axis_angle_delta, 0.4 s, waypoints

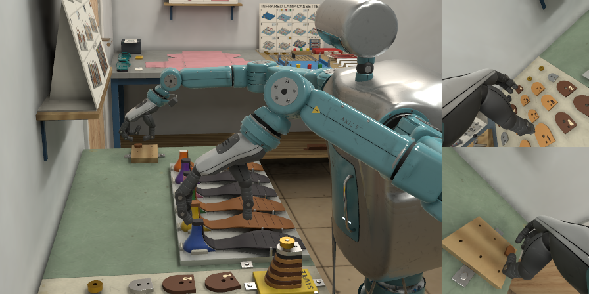R 647 -518 34, 0 0 -100, 100 3 0, 16, tips 17 25 107, 17 68 108, 7 44 75. L 499 379 207, 0 0 -100, -100 -1 0, 80, tips 15 1 125, 24 -94 125, 7 -94 125. Base. Camera 597 1209 602, -12 -94 -32, -99 12 2

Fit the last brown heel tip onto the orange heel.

right position: 0.0 0.0 -2.0; rotation: -0.04 -0.01 1.00 0.9; gripper: 1.6; thumb: 0.0 -0.1 0.0; index: 0.0 -0.1 0.0; middle: 0.0 0.0 0.0
left position: 0.0 0.0 0.0; rotation: -0.20 0.73 -0.65 0.4; gripper: 7.9; thumb: 0.0 0.0 0.0; index: 0.0 0.0 0.0; middle: 0.0 0.0 0.0
base: 0.0 0.0 0.0
